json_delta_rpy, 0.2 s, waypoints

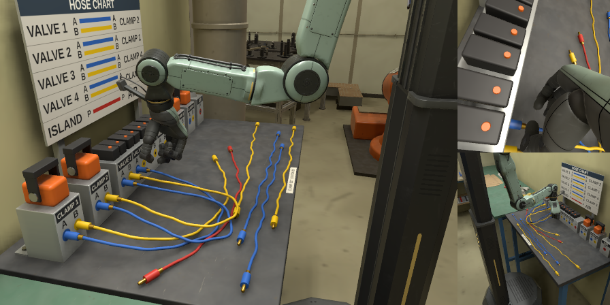R 525 57 62, 23 37 -90, -32 -85 -43, 11, tips 22 35 129, 23 78 131, 8 52 89, -14 49 79. Base. Camera 154 866 462, 19 -90 -39, -98 -21 0

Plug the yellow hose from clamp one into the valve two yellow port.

{"arm": {"position": {"x": -32.2, "y": -35.8, "z": 6.6}, "rotation": {"roll": -5.6, "pitch": 1.4, "yaw": -4.1}, "thumb": {"thumb_x": 0.1, "thumb_y": -0.1, "thumb_z": -0.4}, "index": {"index_x": -0.3, "index_y": 0.4, "index_z": 0.1}, "middle": {"middle_x": 0.0, "middle_y": 0.7, "middle_z": -0.2}, "ring": {"ring_x": 0.0, "ring_y": -0.5, "ring_z": -0.1}}, "base": {"forward": 0.1, "left": 0.0, "turn_left": 0.0}}
